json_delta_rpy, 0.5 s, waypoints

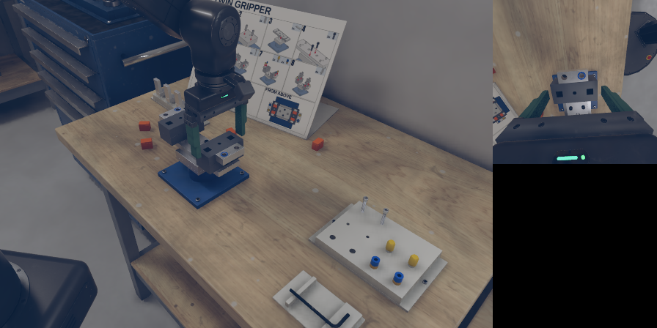R 448 -277 940, 0 0 -100, -79 62 0, 102. Base. Camera -166 -437 1386, 77 13 -63, 16 -99 -1

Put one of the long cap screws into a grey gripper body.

{"arm": {"position": {"x": 0.3, "y": -0.3, "z": 10.1}}}
